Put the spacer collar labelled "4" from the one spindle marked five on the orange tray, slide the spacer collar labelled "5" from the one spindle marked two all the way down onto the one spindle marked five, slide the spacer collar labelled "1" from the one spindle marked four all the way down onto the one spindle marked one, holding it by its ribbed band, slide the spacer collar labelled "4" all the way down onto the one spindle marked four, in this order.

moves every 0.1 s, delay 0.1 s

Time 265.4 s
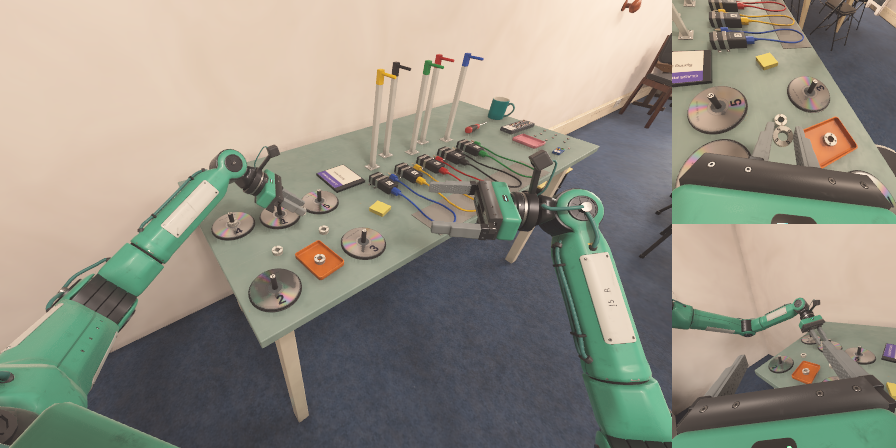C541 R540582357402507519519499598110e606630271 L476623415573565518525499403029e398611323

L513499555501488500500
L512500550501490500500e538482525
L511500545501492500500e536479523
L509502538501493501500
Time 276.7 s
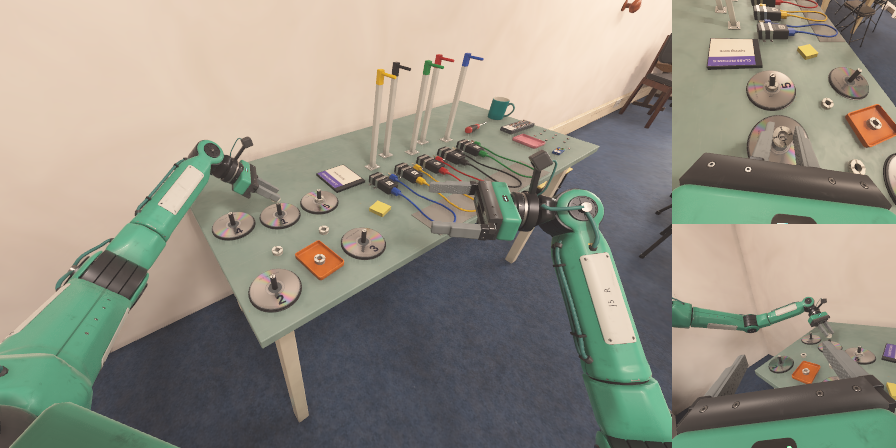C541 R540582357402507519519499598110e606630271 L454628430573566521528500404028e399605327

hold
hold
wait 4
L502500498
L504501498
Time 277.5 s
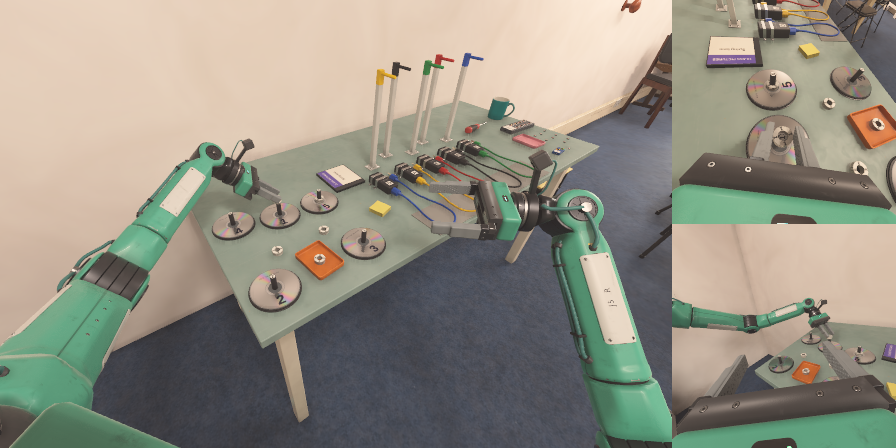C541 R540582357402507519519499598110e606630271 L454629430572566521528500404028e399605327

L504503498
L502503499
L500505499
L500506499
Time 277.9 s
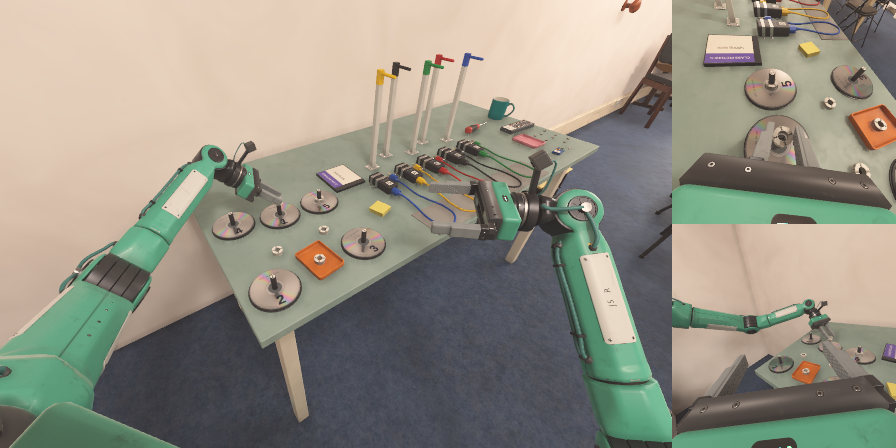C541 R540582357402507519519499598110e606630271 L455631430572566521528500404028e399606327

L501511499
L501515499
L500517499
L500516499
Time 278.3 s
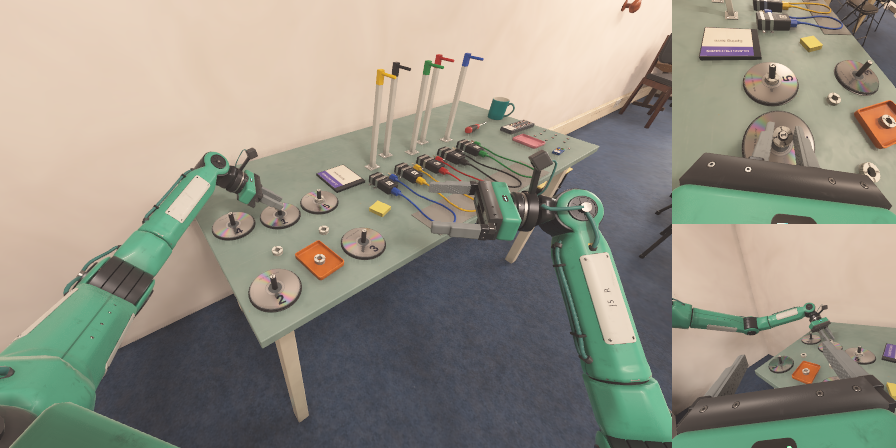C541 R540582357402507519519499598110e606630271 L455638430573566521528500404028e401608326

L500512498
L501508498500500500518
L501503499
L501500499
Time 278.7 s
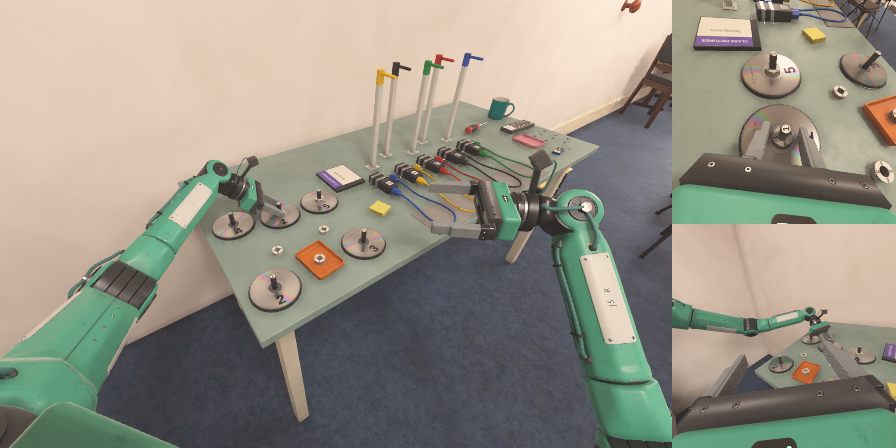C541 R540582357402507519519499598110e606630271 L455642430573565521528499404046e402610326

hold
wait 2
L501493499
L501486499
L501475499
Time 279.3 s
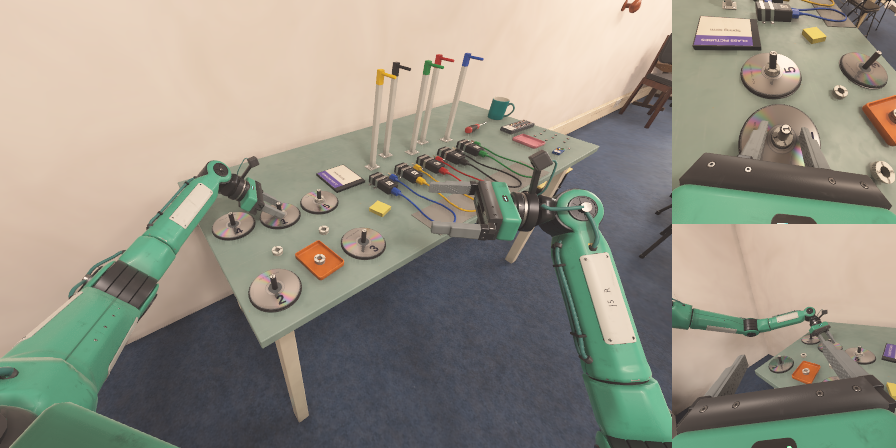C541 R540582357402507519519499598110e606630271 L455641430573566521528500404046e401609326

L502467496500501500500
L508465485500506500500
L515468473500511500500e493493500
L523478461500514500500e491500495
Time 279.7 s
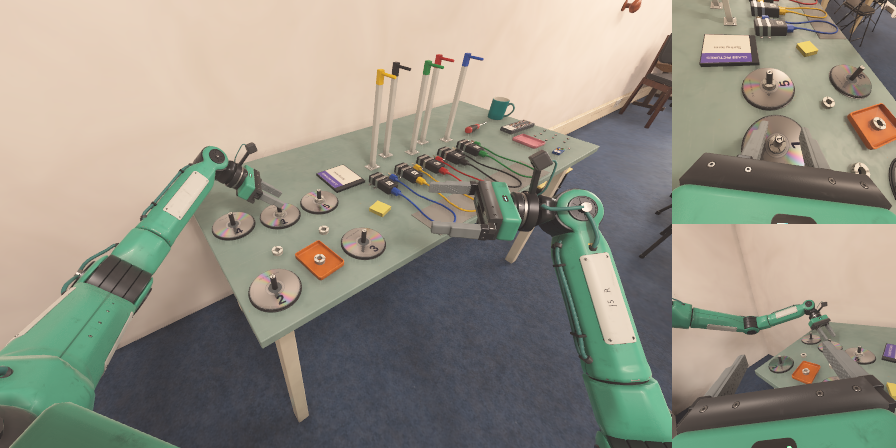C541 R540582357402507519519499598110e606630271 L457630428573566519525500403046e399607327

L527488454500514500503
L529497450500514500500
L530499449500515500500
L529500450500515500500
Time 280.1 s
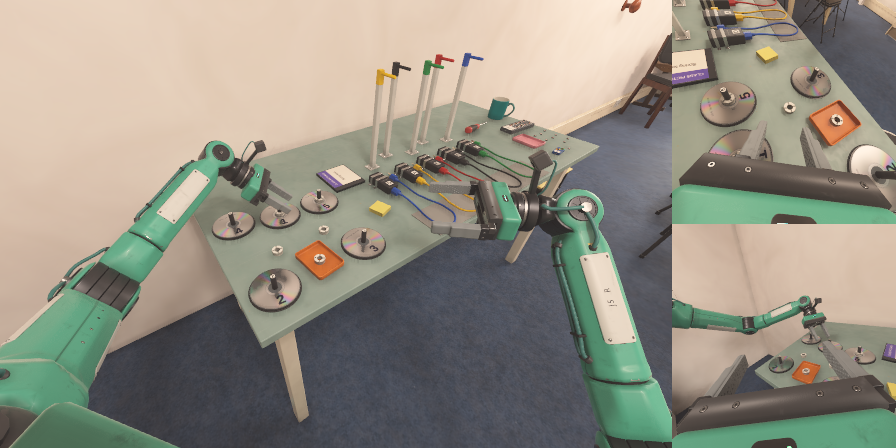C541 R540582357402507519519499598110e606630271 L467624411575566505506500400049e395609323

L527500453500514500500
L524503459499511500500
L521507464499510500500
L517512471500507499500
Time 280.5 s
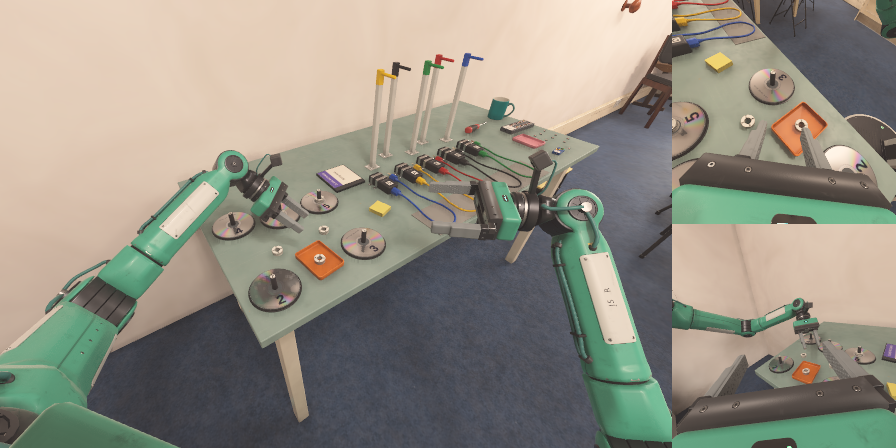C541 R540582357402507519519499598110e606630271 L479625391574566490486500401049e394614318

L513515478500505499500
L508517486
L504516492
L502513496
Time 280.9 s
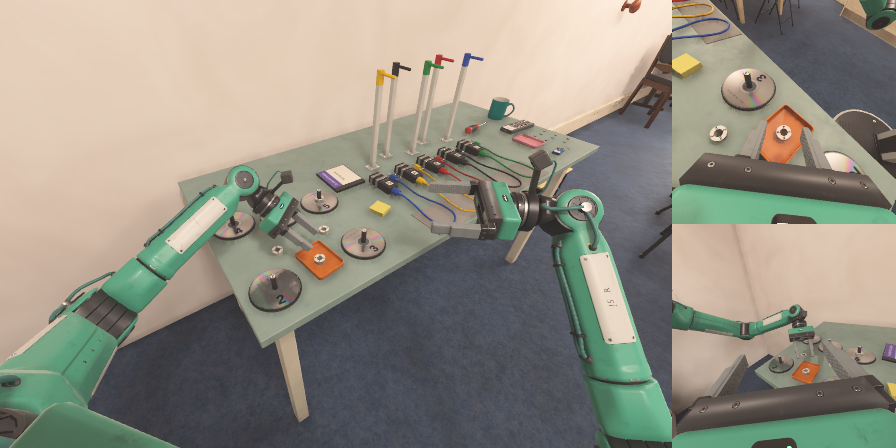C541 R540582357402507519519499598110e606630271 L484631383574566485480500402049e394618315

L501508498
hold
L500501499
hold
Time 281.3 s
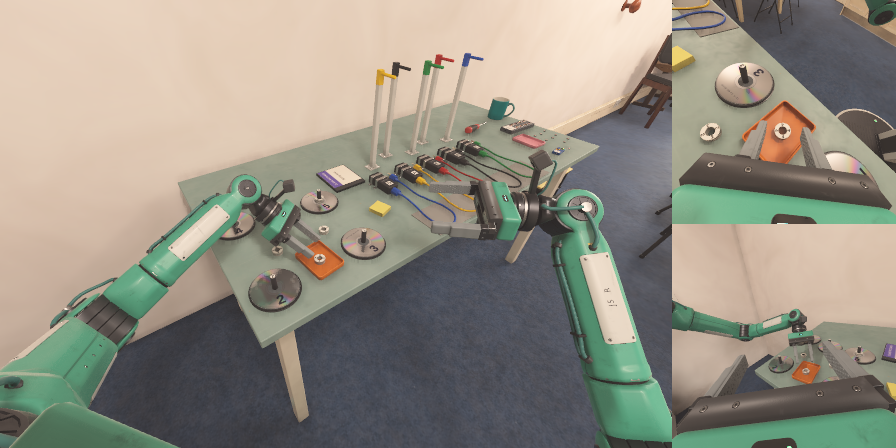C541 R540582357402507519519499598110e606630271 L484635383574565485480500402049e394619315

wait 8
L500499499
hold
hold
L503504498
L506509496
L510514496
L511515496
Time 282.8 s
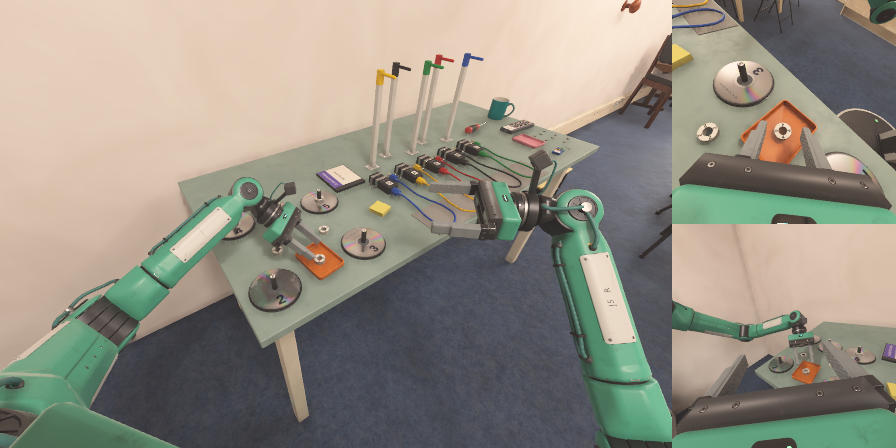C541 R540582357402507519519499598110e606630271 L485637382574566485480500402049e394620314

L509513497
L505509498
hold
hold
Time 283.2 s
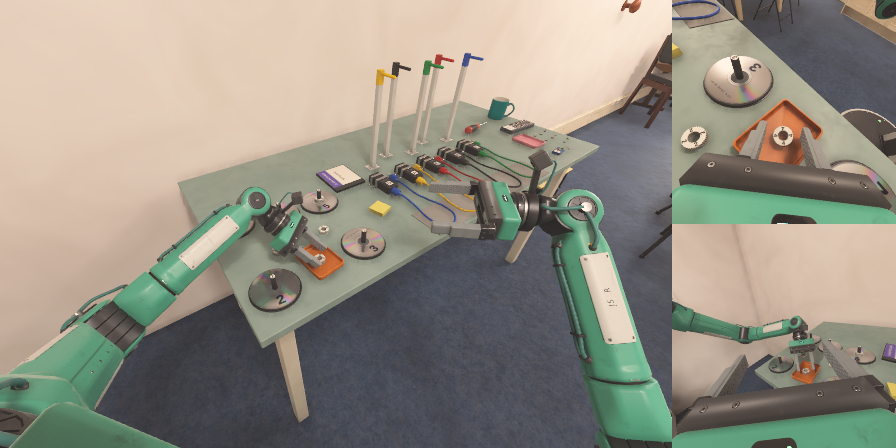C541 R540582357402507519519499598110e606630271 L489642381574565485480500402049e397622313

hold
L500499499500500500460
L501499499500500500460
L501499499500500500465
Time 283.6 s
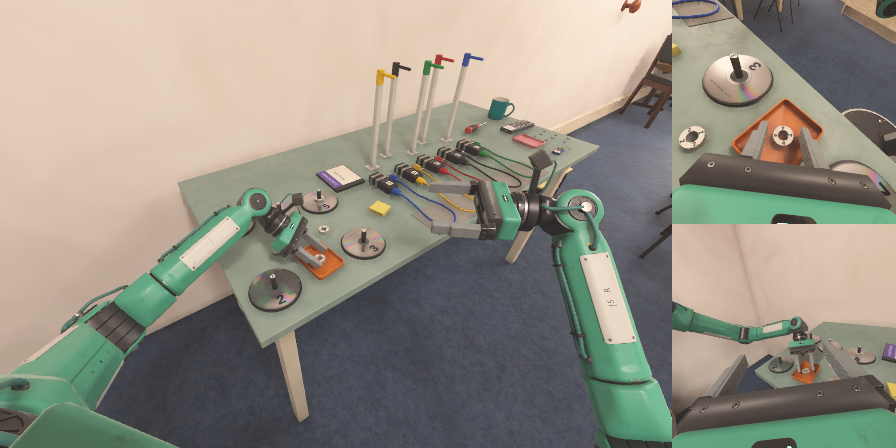C541 R540582357402507519519499598110e606630271 L489643381574565485480500402035e397623313

hold
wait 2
L500496499
L500491499
L500484499
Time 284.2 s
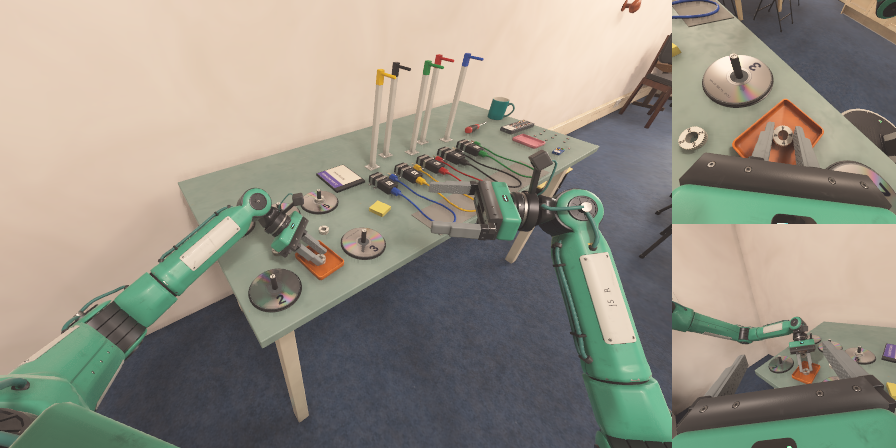C541 R540582357402507519519499598110e606630271 L489642381574565485480500402028e397622314

L500478499
L500471499
L498468501
L485470508500497500500
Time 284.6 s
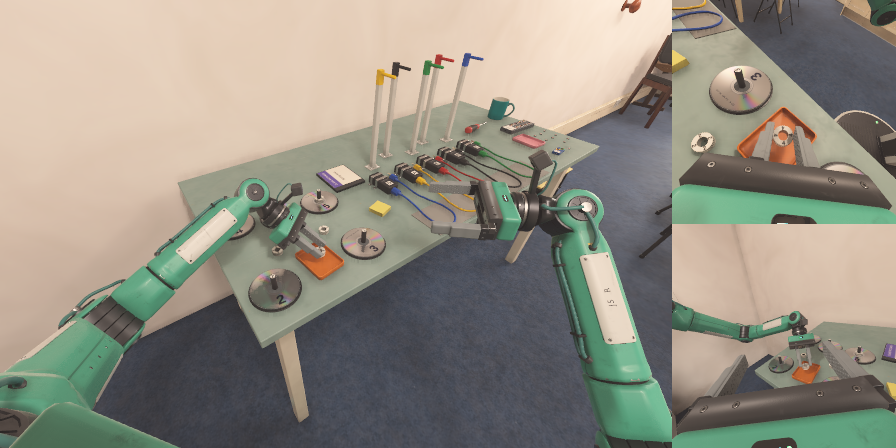C541 R540582357402507519519499598110e606630271 L489633381574566485480500402028e396619316

L470474516500493500500
L457484522500492500500
L451493526500492500500e480486496
L449498527500492500500
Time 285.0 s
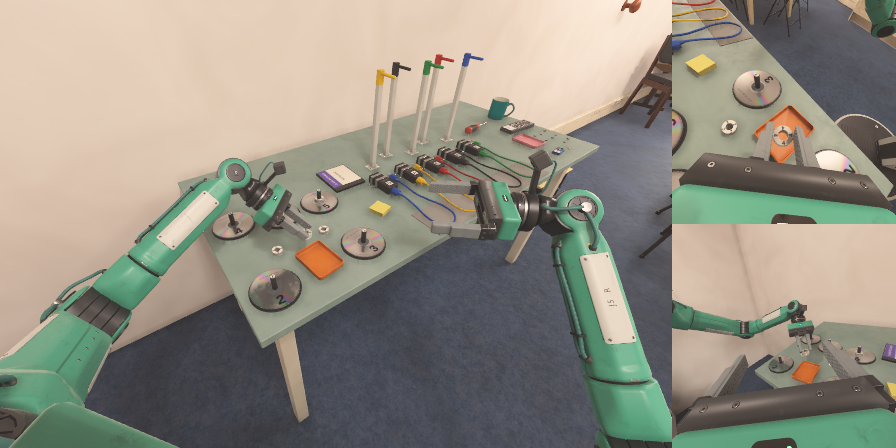C541 R540582357402507519519499598110e606630271 L475624389575566492489500401028e388613315

L449499527500491500500
L449499527500490500500
L449499527500490500500
L450499527501491501500
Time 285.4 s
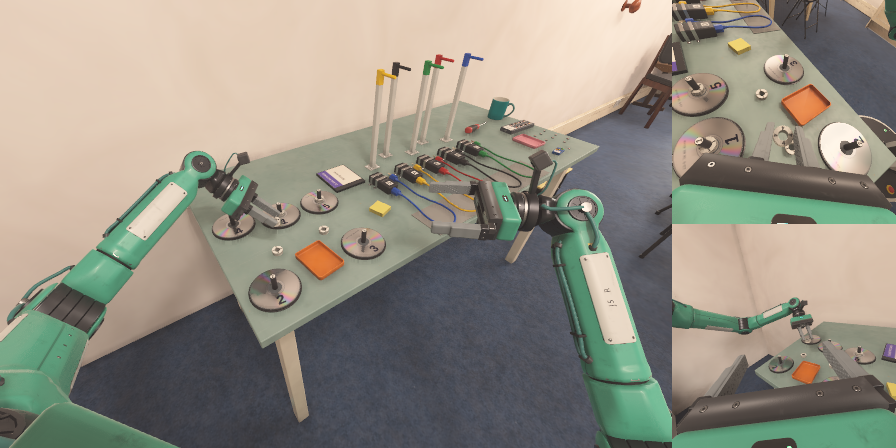C541 R540582357402507519519499598110e606630271 L453624400576565501502500400028e382609313

L453498526501492501500
L457498523500493500500
L461499520500494500500
L466502517500495501500
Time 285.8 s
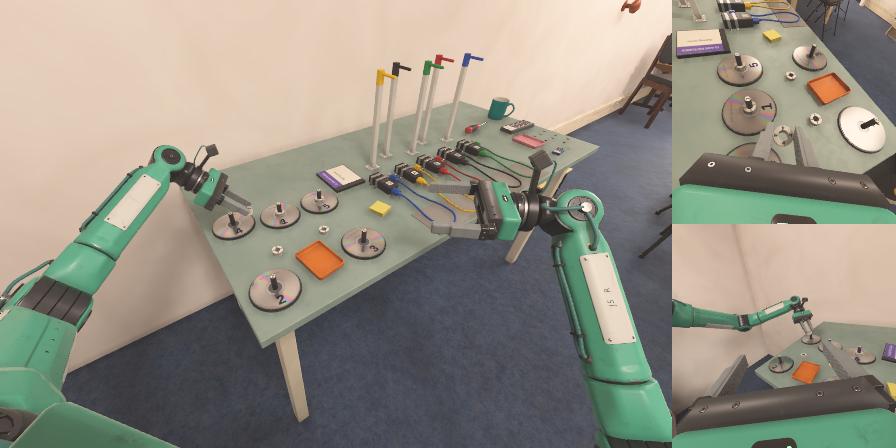C541 R540582357402507519519499598110e606630271 L434624411576565509513499401028e380605314

L471503515501496501500
L478506511501496500500
L485508508500497500500
L492509504
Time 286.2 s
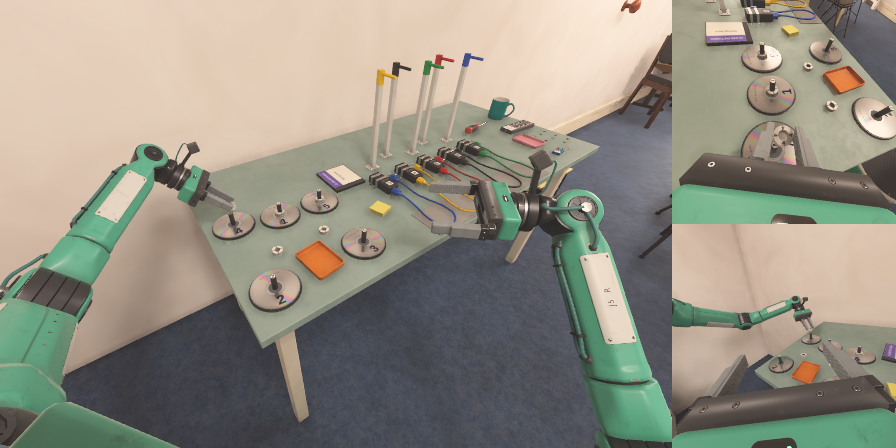C541 R540582357402507519519499598110e606630271 L422626416575565514519500402028e381603316

L497507501
hold
hold
hold
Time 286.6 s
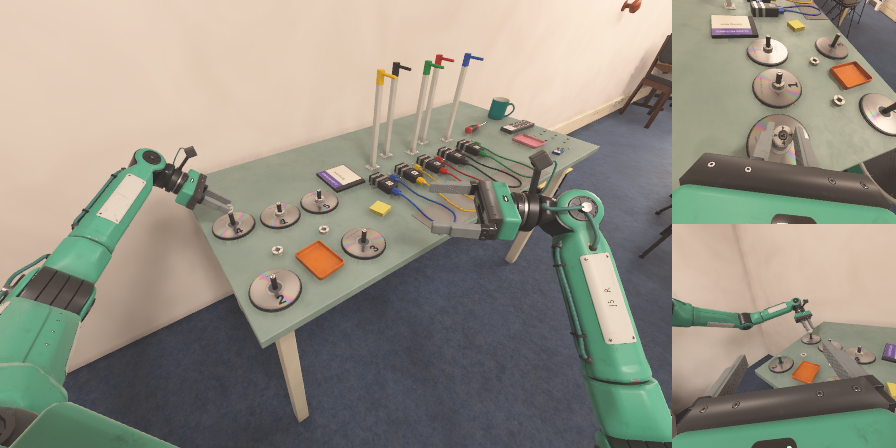C541 R540582357402507519519499598110e606630271 L421629417574565514519500402028e382603316

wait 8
L503500498
L505501498
L505502498
L502503499
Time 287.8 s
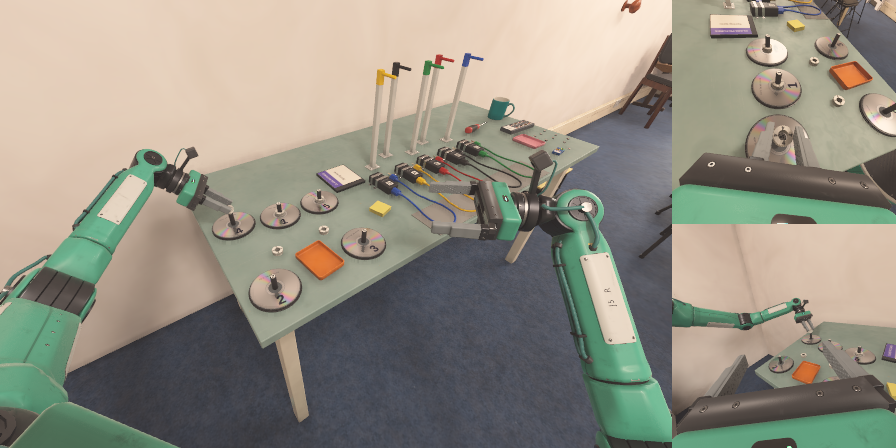C541 R540582357402507519519499598110e606630271 L422630417574565514519500402028e382604316

L501505499
L500507499
L500511498
L500515498
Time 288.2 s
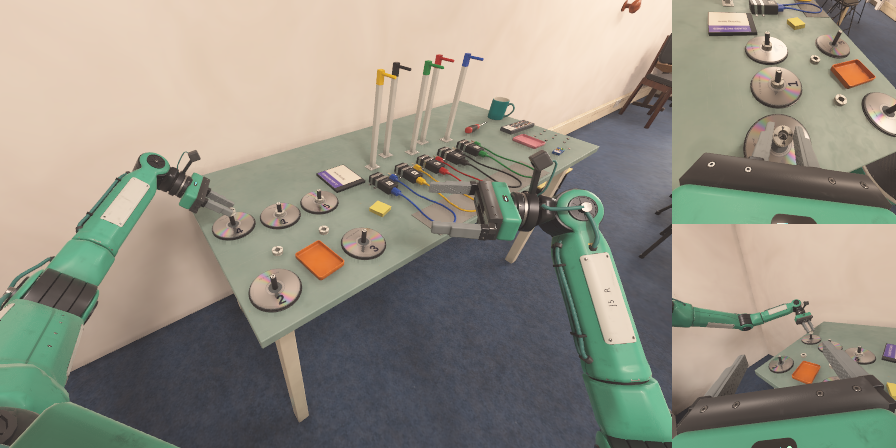C541 R540582357402507519519499598110e606630271 L422633417574565514519500402028e383605316

L501517499
L501516499
L501512499
L500508499500500500517
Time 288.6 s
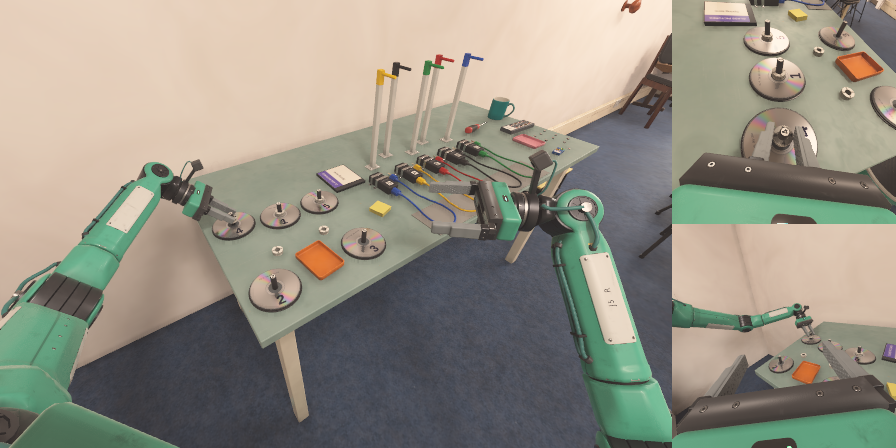C541 R540582357402507519519499598110e606630271 L422640417574565514519499402028e384607316

L500503499
hold
hold
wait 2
L501493499
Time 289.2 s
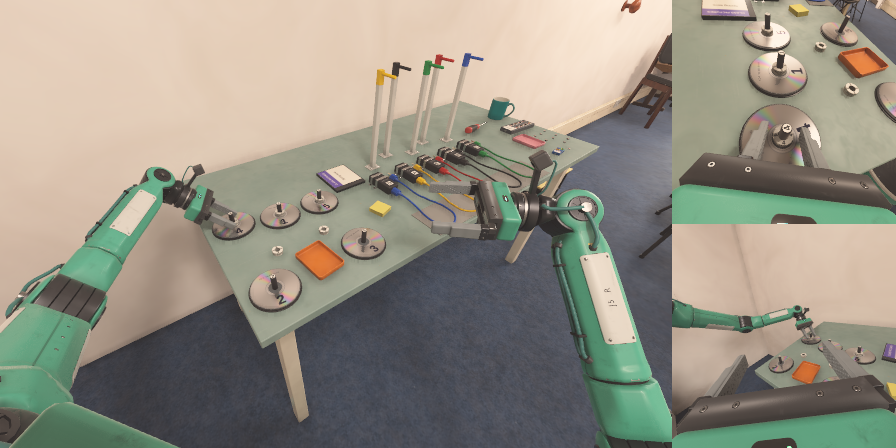C541 R540582357402507519519499598110e606630271 L422642417575565514519499402045e385608316

L501486499
L500475498
L500466498e494487503
L501461496
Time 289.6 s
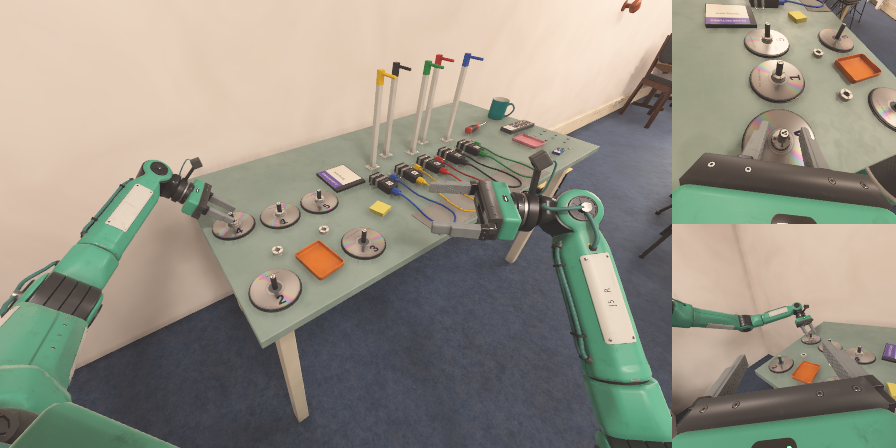C541 R540582357402507519519499598110e606630271 L422635417574565514519499402045e383606316

L502459492500500500518
L503460485
L503463479500500500515
L504469476
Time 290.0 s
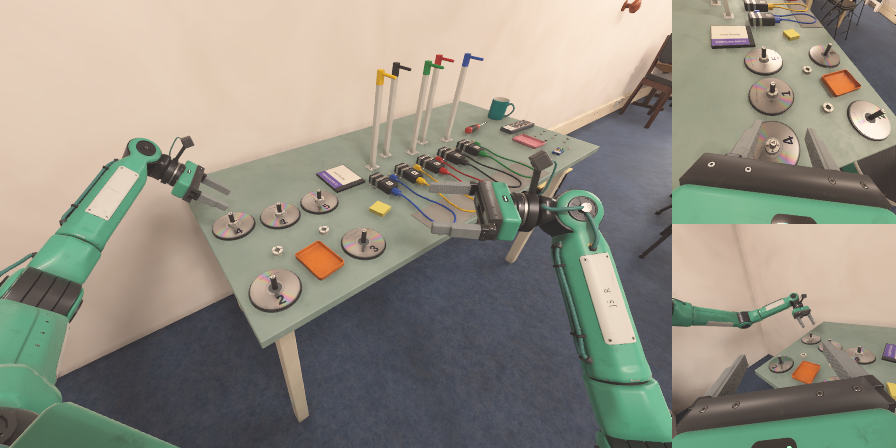C541 R540582357402507519519499598110e606630271 L422619413574565514520500402073e378601315

L503475477500500499505
L503483483
L502488488
L502493494500501500500
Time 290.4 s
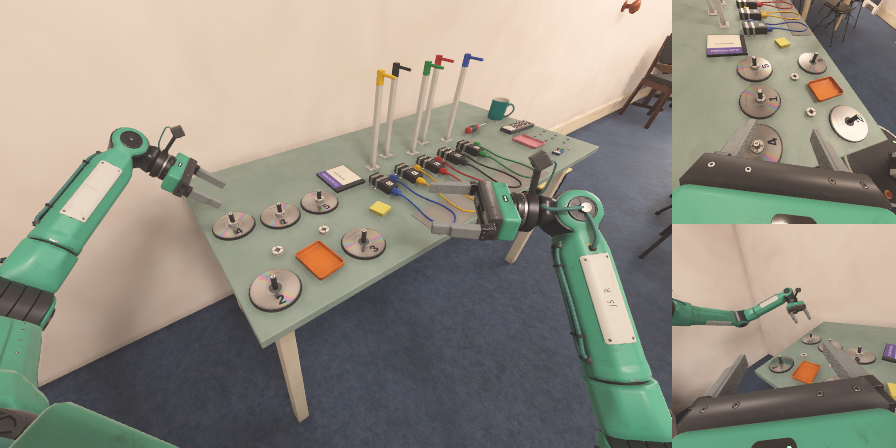C541 R540582357402507519519499598110e606630271 L424610405575565515520499402080e371600308

hold
hold
hold
hold
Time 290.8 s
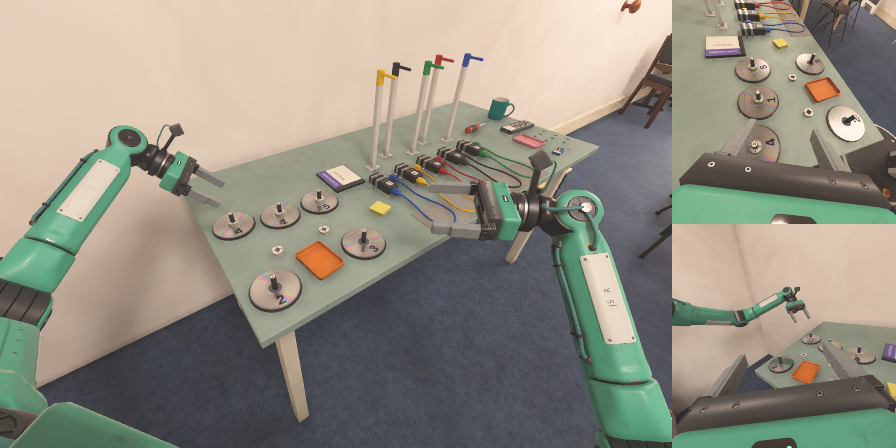C541 R540582357402507519519499598110e606630271 L424609405575565514519499402080e371599308

hold
hold
hold
hold
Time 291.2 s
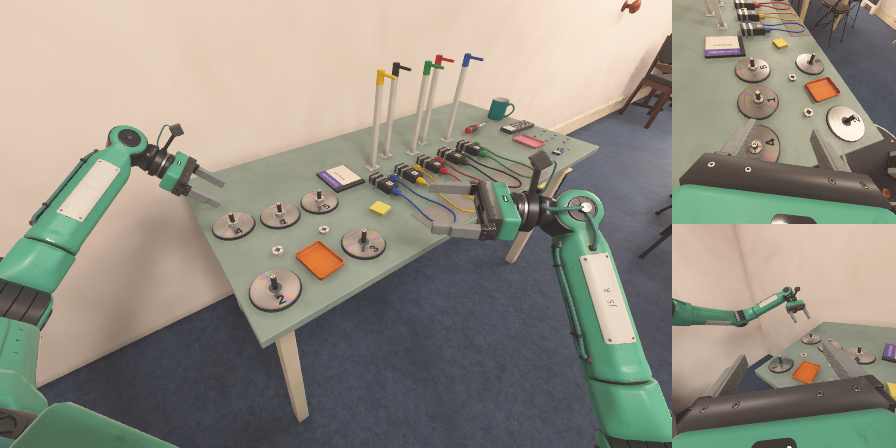C541 R540582357402507519519499598110e606630271 L424609405575565514519499402080e371600308

hold
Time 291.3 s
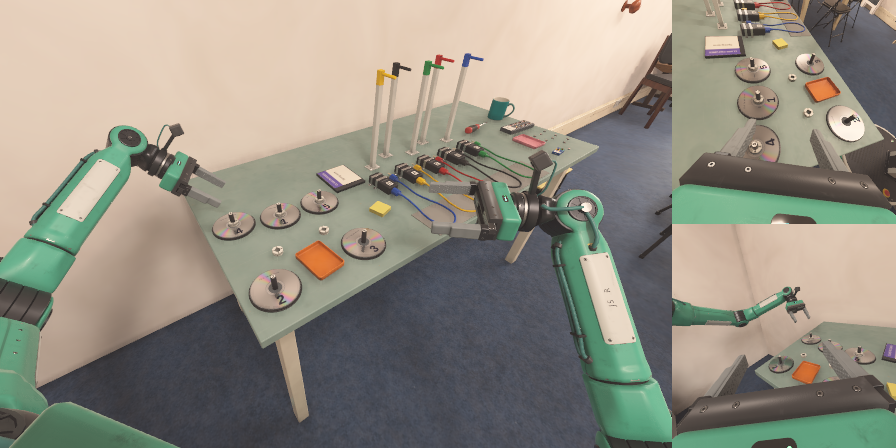C541 R540582357402507519519499598110e606630271 L424609405575565514519499402080e371600308

hold
hold
hold
hold
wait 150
done
